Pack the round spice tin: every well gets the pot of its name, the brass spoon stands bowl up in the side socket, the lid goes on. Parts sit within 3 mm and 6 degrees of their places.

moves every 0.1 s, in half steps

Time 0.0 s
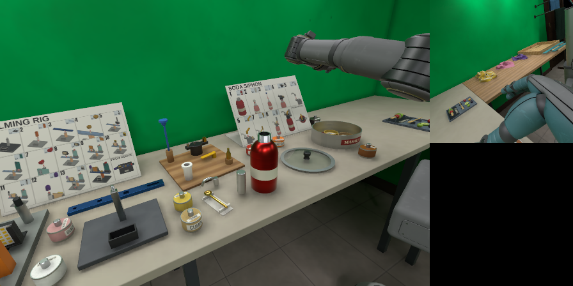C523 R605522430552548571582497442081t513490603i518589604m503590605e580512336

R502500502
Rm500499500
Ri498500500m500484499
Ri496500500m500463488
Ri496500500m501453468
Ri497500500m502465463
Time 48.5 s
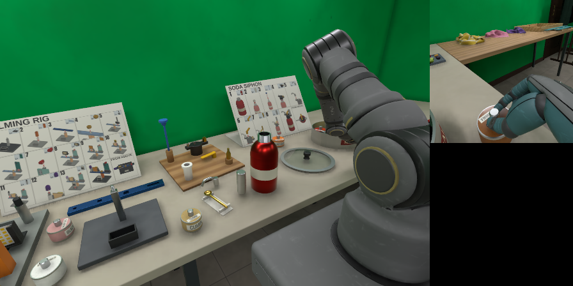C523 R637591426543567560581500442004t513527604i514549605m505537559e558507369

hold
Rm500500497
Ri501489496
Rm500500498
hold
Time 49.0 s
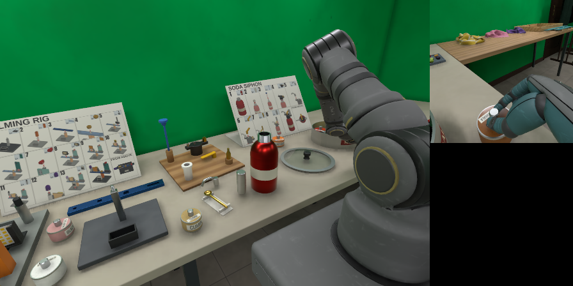C523 R637591426543567560581500442004t513527604i514549605m505537555e558507369

R500486502m500500498
R500458502500498500500
R497426510500494500500
R495398524500490500500m500501498e504442458
R491394548500486500500
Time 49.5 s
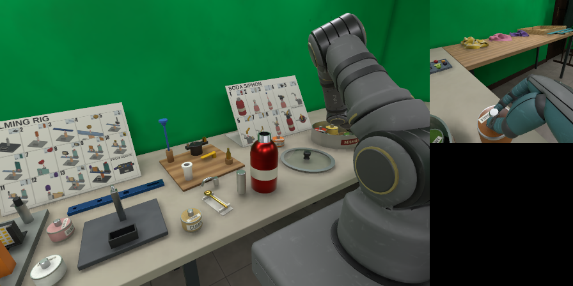C523 R637579428541567562583500445004t513527604i514549605m505538553e559501364

R488406575500482500500
R483432601500480500500
R480458619500480500500
R477480627500480500500
R477494631500480500500
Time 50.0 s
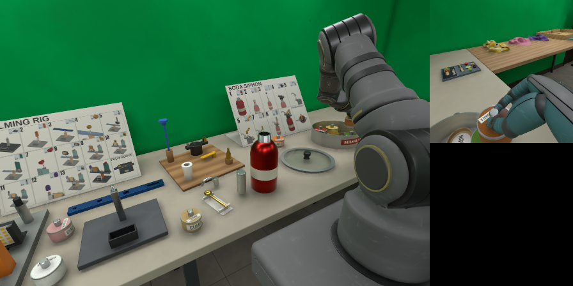C523 R633568451532567567590500457004t513527604i514549605m505538552e564501365

R478510619502482500500
R483528595502486500500
R489534563502490500500
R494526534t502511497
hold
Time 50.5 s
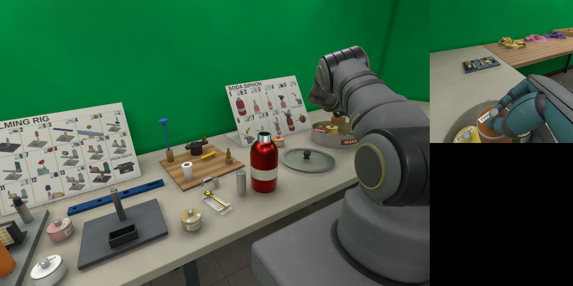C523 R630572466526567569593500464004t513527604i514549605m505538552e569515372

hold
hold
hold
R494506498
R488512495
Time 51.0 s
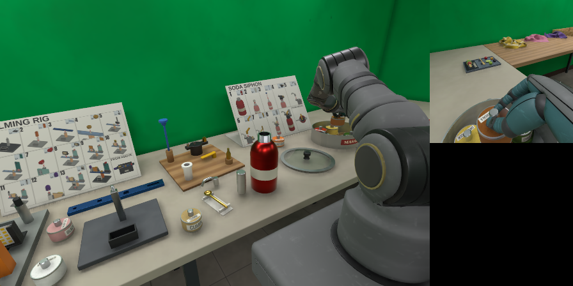C523 R629573467526567570593500464004t513527604i514549605m505538552e569515372

R488528497
R494542498
R498558498
R500566498
R500560500
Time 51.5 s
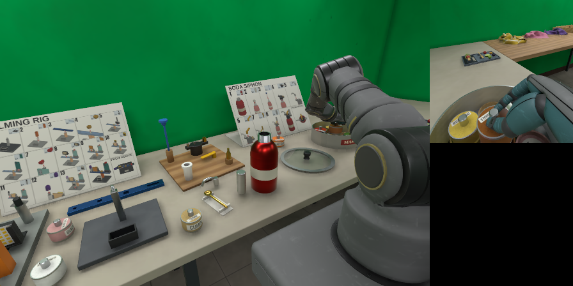C523 R628582466526567569593500464004t513527604i514549605m505538552e568520374

R500548500
R500534500
R500524500t502508498i501492498
R500514500t500503499i500497499
Rt500499500i500501500e492506502
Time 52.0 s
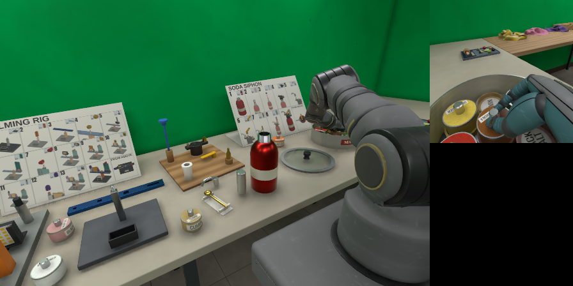C523 R628590466526567570593500464005t513526604i513550605m505538552e568525375

Rt500499500
Rt500498500i500502500
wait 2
Rt500501500i500502500m500500502
Rt500501500m500497504
Rm500500505
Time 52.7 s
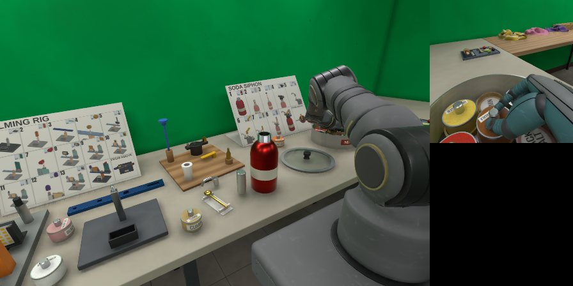C523 R628590466526567570593500464008t513524604i513553605m505537554e567525376

Ri499501500m500500503
Rm500500502
Rm500500502
R500484500t499494500i500505500m500501503
R500454500500498500500m500501503
R492420498498492500500i500504500m500500502
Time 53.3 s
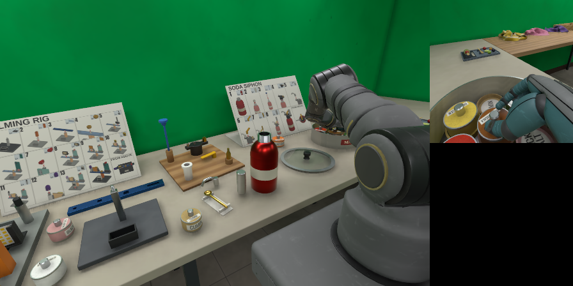C523 R628587466526567570594500465014t513521604i513558605m506537560e567523375

R480392493498480500500m500500502
R457386488496470500500
R427396478496464500500m500500501
R401420473496462502500
R382444468496462502500
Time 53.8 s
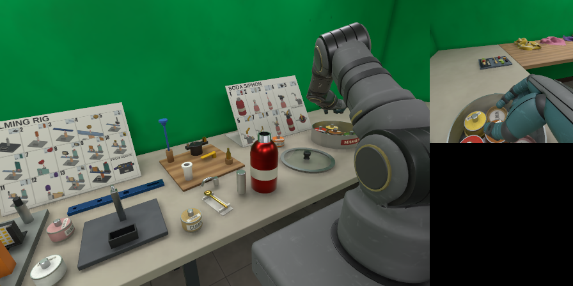C523 R617567464512568572599500484017t512519604i513559605m506537562e562502366

R374466465496462502500
R368482463496462500500e447444441
R366492463496462500500e449454443
R366498463494462500500e457460446
R366500463494462500500
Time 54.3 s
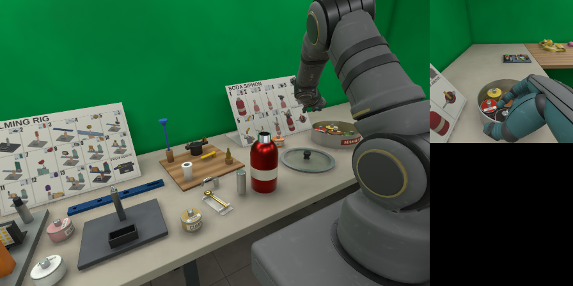C523 R589562456492570571599500511017t512519604i513559605m506537562e552490353

R368500465496462500500
R366500465496462500500
R366500465496462500500
R366500463496462500500
R368500461496462500500
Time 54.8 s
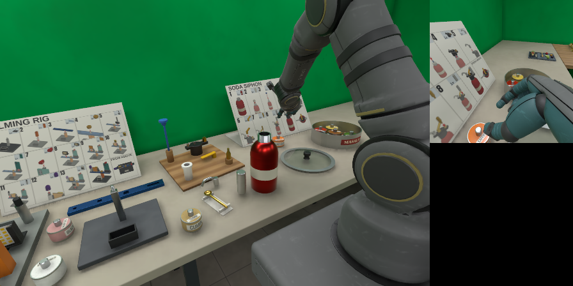C523 R563562449476572565594499535017t512519604i513559605m506537562e548484343

R368500461496462500500
R368500459496462500500
R368500457496462498500
R368500455496462498500
R368500453496462498500
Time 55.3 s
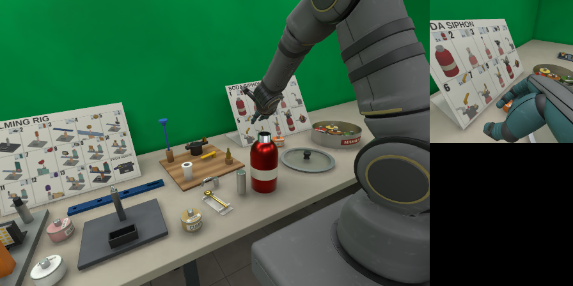C523 R535562440460574554581500559017t512519604i513559605m506537562e546481337

R370500451496462498500
R371500449496462498500
R371498447496462498500
R373500445498462498500
R373500443498462498500
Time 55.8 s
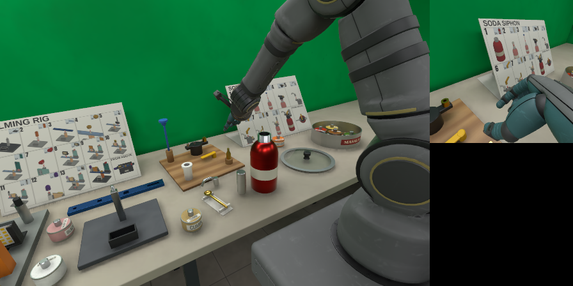C523 R504562428448576538559500580017t512519604i513559605m506537562e544480333

R373500441498460498500
R375498439498460498500
R375498437498462498500
R377498437498462496500
R377498433498462496500
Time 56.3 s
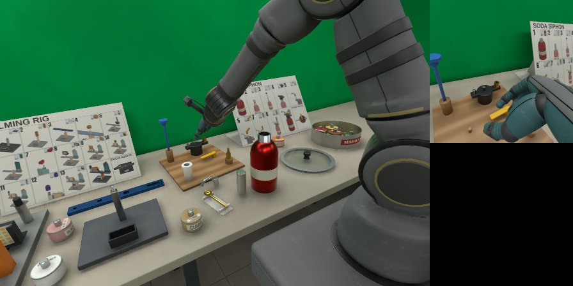C523 R478562415441578522535500594017t512519604i513559605m506537562e540481332

R378498431498462496500
R380498429498462498500
R380500427498462498500
R382500428498462498500
R382498426500462498500
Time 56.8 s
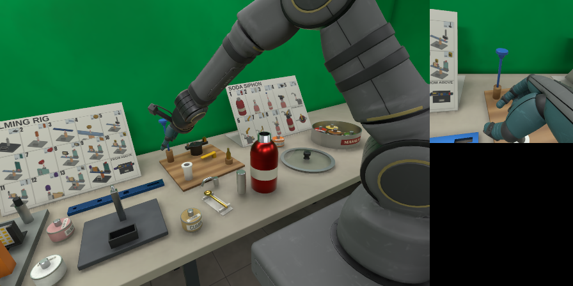C523 R455562401440580506511500599017t512519604i513559605m506537562e534484332

R384498424500462498500
R384498424500460498500
R384498424500460496500
R384498424500462498500
R384498424500462498500e455548526
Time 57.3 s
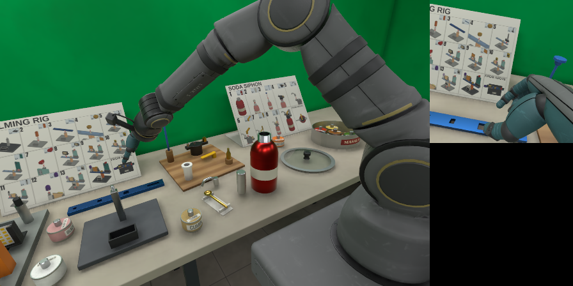C523 R427563382443582488480500598017t512519604i513559605m506537562e526491337

R384498422500462498500
R384502422500462498500
R384510424502462498500
R390530428502462498500
R399554434502462498500
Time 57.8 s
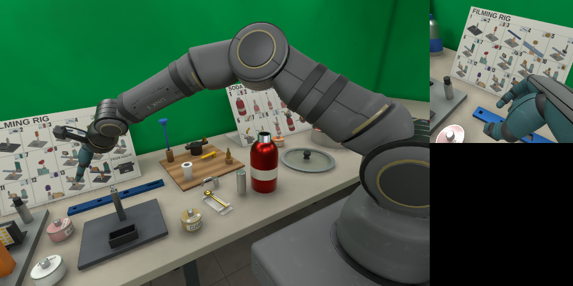C523 R403564365451583474454500589017t512519604i513559605m506537562e515506342

R421576450502464498500
R448586469502468498500
R473574487502478500500
R490546495
R498520500500494502500
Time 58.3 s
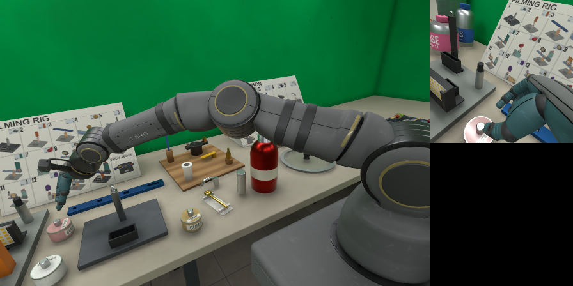C523 R392579358458584466437500578017t512519604i513559605m506537562e506525344

hold
hold
R502498500500500500500
R500502498
R496524492
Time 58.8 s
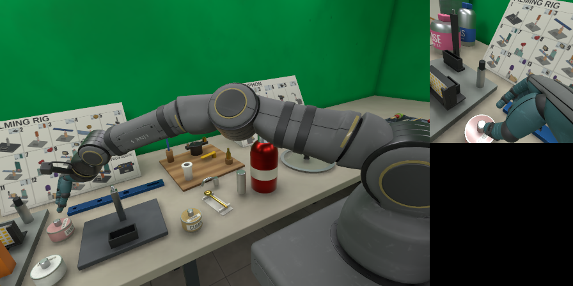C523 R391580358458584465437500577017t512519604i513559605m506537562e506526344

R491546487t500502500i500498500
R489554485t500504499i500495499
R487548487t500502500i500498500
R491532489t500504500i500495500
R492520494
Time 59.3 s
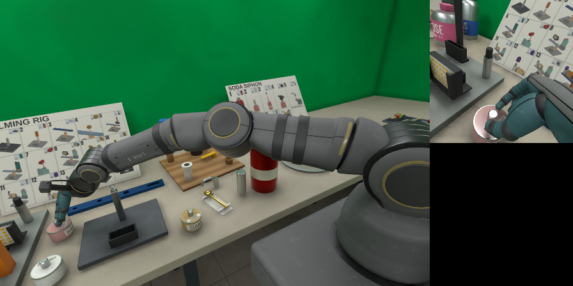C523 R389590355458584465437500577011t513522604i513555605m506537562e503533341

Rt500504500i500495500
R500504500t500504500i500495500
Ri501495500
Rt500504500
Rt500503499i500496498
